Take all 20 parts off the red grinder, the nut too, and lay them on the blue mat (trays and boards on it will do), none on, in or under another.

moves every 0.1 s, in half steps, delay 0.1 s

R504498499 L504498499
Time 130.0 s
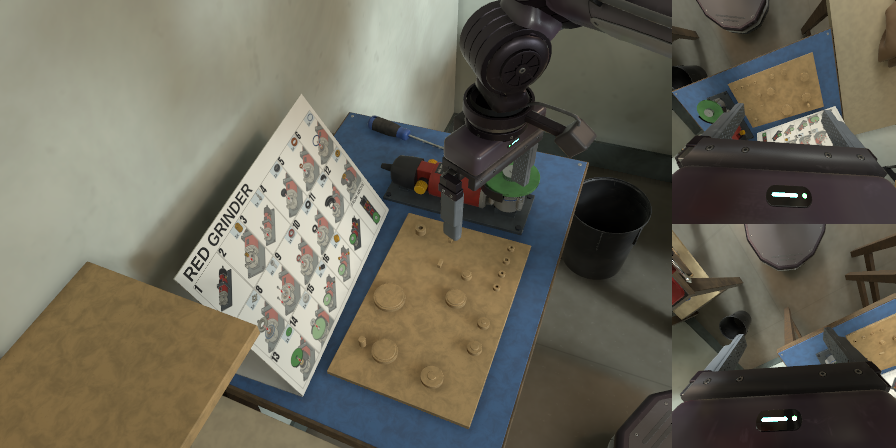C549 R628667427500600500423500436110e686546437 L530638368500600500423500436110e573557306

B503502503
B509506512
B518511523
B527516534
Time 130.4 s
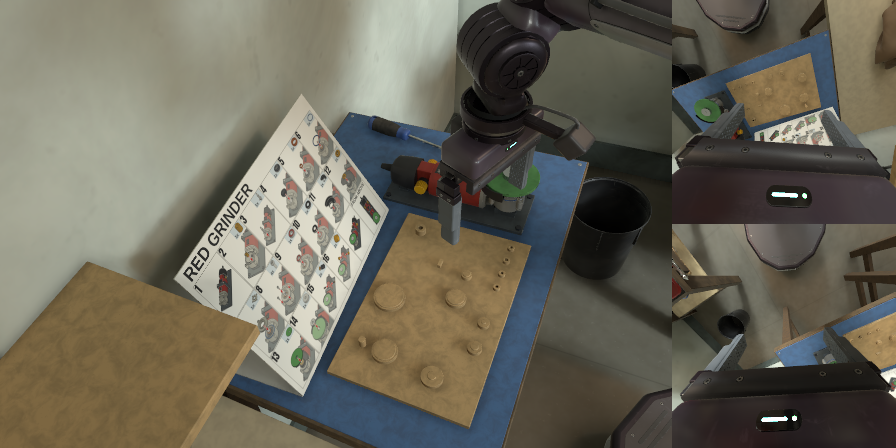C549 R623667426500600500426500433110e679546438 L527637364500600500426500433110e570557304

B534522544
R494502500 B539526551
B543528555
B544529558
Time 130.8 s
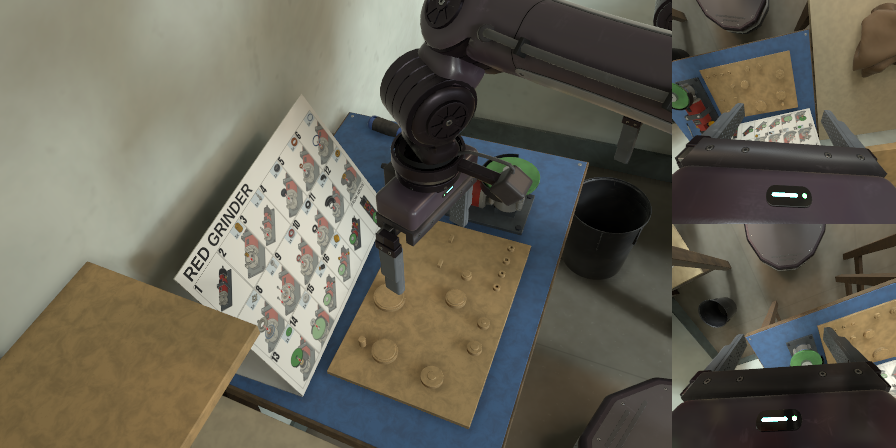C549 R591668422500600500437500423110e646546442 L505638346500600500437500423110e559557293

B544529558
B542528555
B538525550
B532522543
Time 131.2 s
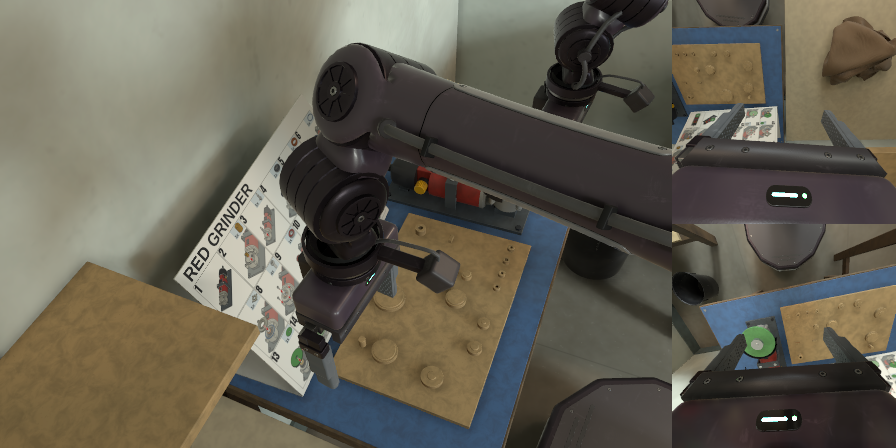C549 R558667411500600500451500413110e610546440 L487638322500600500451500413110e549557278

B526517534
B518511523
B509505512
hold
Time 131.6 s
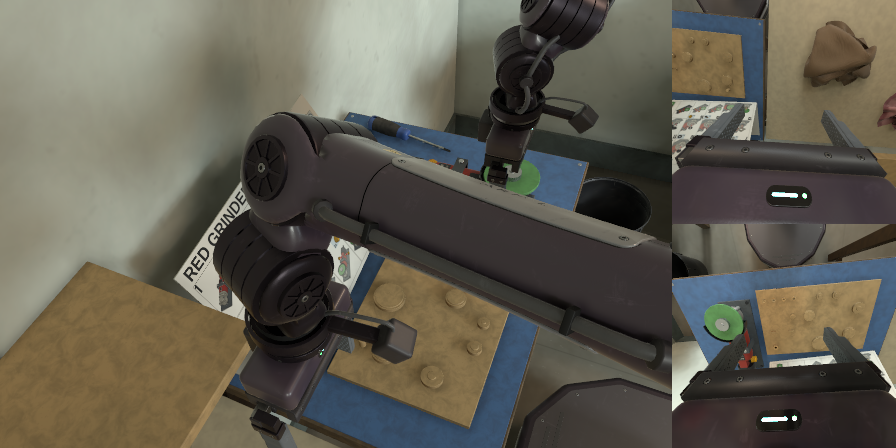C549 R544667404501600500457500409110e594545438 L480638309500600500457500410110e546557271

hold
hold
hold
hold
